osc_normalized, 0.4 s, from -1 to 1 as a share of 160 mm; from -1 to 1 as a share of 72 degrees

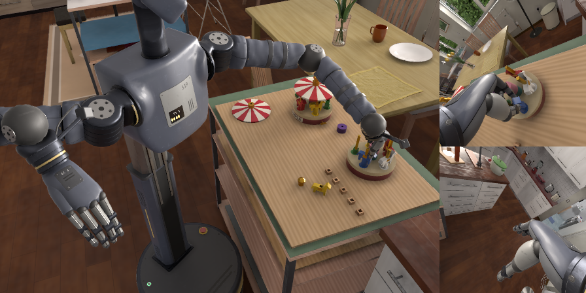R 304 -408 1329, 0 0 -100, 100 0 0, 96, tips 15 -12 123, 21 106 124, 4 106 125, -13 107 122, -28 104 102. L 567 479 991, -10 1 -100, -6 -100 0, 5, tips 16 -31 124, 16 -59 125, 7 -45 63, -10 -43 56, -22 -42 51. Base. Camera 796 -569 1903, -51 54 -67, 76 65 -5

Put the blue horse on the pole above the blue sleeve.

[0.000, 0.000, 0.000, 0.000, 0.000, 0.000, -1.00, 0.000, 0.000, 0.000, 0.000, 0.000, 0.000, 0.000, 0.000, 0.000, 0.000, 0.000, 0.000, 0.000, 0.000, 0.000, 0.001, 0.000, 0.016, 0.000, 0.000, 0.000, 0.81, -0.008, 0.082, 0.017, -0.011, -0.081, 0.020, 0.000, 0.000, 0.000, 0.000, 0.000, 0.000, 0.000, 0.000, 0.000, 0.000, 0.000, 0.000]
